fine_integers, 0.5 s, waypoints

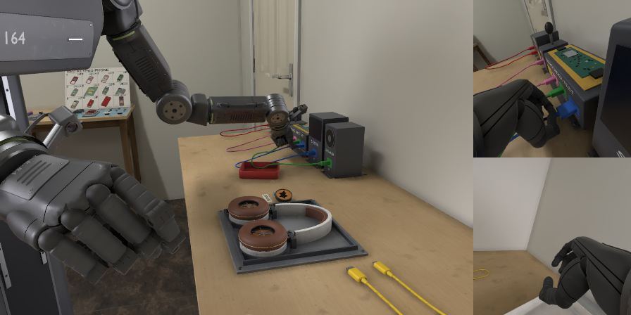R 478 -271 206, 62 24 -75, 76 -42 49, 10, tips 14 23 91, 15 56 91, 5 36 62, -8 34 56, -18 33 50. L 388 666 27, 39 23 -89, 50 -86 0, 0, tips 12 -34 89, 16 -41 91, 5 -37 55, -8 -33 50, -18 -33 44. Base. Camera 603 -460 343, -33 90 -29, 94 34 -4
47785,-27114,20592,22989,15840,10346,1048,1431,2318,9057,1472,5613,9132,504,3640,6228,-830,3397,5578,-1807,3260,5014,38795,66593,2695,-28425,-7715,-6806,0,1238,-3357,8895,1629,-4103,9097,546,-3704,5461,-808,-3325,4959,-1772,-3344,4437,0,0,0

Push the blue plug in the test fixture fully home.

47652,-27137,20645,22990,15841,10346,1054,1433,2315,9051,1416,5604,9208,502,3644,6240,-833,3402,5585,-1788,3253,5012,40025,66935,2857,-28434,-7692,-6809,22,1649,-4689,8200,1939,-2855,8136,544,-3753,5329,-811,-3423,4852,-1773,-3444,4342,-26,-8,14
